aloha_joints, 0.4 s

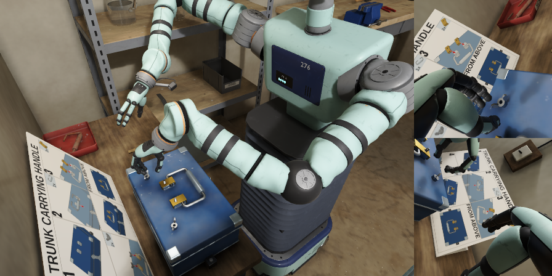R joints 109 90 -117 124 19 -28 85, 543 -263 187, 42 -2 -91, 75 57 33, 81, tips 13 -10 103, 18 86 105, 3 89 105. L joints 75 20 -47 84 69 -93 61, 578 -57 156, 0 1 -100, -84 54 1, 22, tips 13 -23 104, 20 -57 105, 5 -57 105. Torso joints 192. Base. Camera 729 442 690, -42 -63 -65, -82 57 -2
[1.305, 0.349, -0.818, 1.473, 1.204, -1.621, 1.061, 0.27, 0.013, -0.023, 0.104, 0.020, -0.057, 0.105, 0.005, -0.057, 0.105, 1.901, 1.571, -2.049, 2.157, 0.324, -0.481, 1.486, 1.00, 0.013, -0.010, 0.103, 0.018, 0.086, 0.105, 0.003, 0.089, 0.105, 0.192, 0.000, 0.000, 0.000]

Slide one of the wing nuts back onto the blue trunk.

[1.317, 0.299, -0.821, 1.356, 1.193, -1.501, 0.887, 0.29, 0.013, -0.021, 0.104, 0.020, -0.057, 0.106, 0.005, -0.057, 0.106, 1.901, 1.571, -2.049, 2.159, 0.325, -0.483, 1.486, 1.00, 0.013, -0.011, 0.103, 0.018, 0.088, 0.105, 0.003, 0.089, 0.105, 0.192, 0.000, 0.000, 0.000]
